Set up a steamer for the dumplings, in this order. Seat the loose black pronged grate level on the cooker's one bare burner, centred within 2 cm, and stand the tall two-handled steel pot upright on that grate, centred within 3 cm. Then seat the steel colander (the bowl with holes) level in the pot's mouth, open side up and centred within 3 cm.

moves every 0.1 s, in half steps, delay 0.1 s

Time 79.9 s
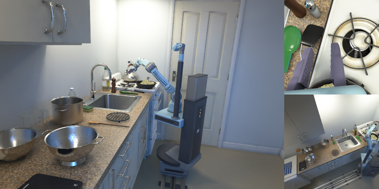C514 R464586840431571485477498597030e525558771

R581464445
R577468446e567450444
R563474457499500498500
R544482468
R528490483
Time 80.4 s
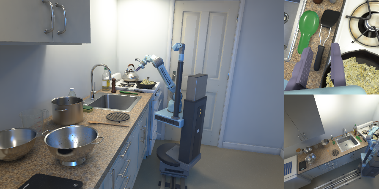C514 R485576825432571484477500597031e542543755

hold
hold
hold
hold
hold
hold
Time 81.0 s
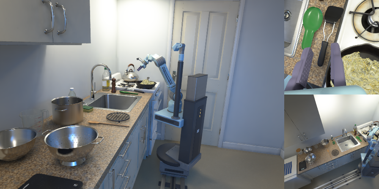C514 R489575823432572484477500597031e546541753

R499498498
hold
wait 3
B498503502
B496508504
R501500498 B493513507
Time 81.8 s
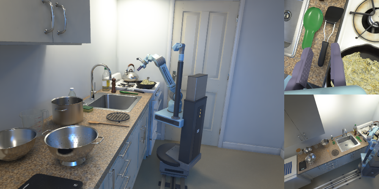C514 R488575822432572484477500597031e546541752

B490518510
B488524513
B486528516
B484533518
B482538520
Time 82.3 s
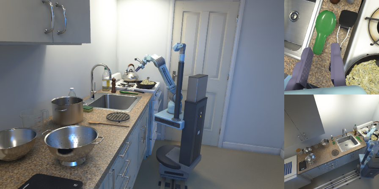C514 R483575805433572481473500596031e543541738

B480543523
B479547525
B479552527
B479556529
B478559530
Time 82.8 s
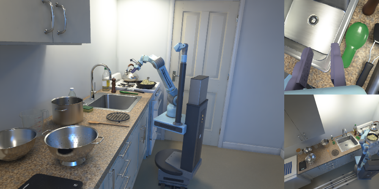C514 R472575768435572475464500593031e538541706

B478561531
B479565532
B481568533
B482569534
B483570534
